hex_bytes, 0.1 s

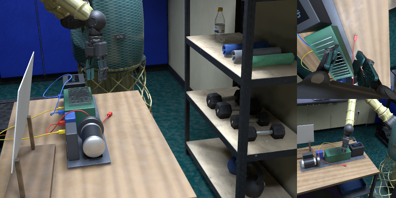R -240 540 1726, -6 99 -10, 90 1 -44, 50. Base. Camera 1530, -1 35 94, 100 3 0

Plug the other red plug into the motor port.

85E8C687B7F97D67448DC800800800
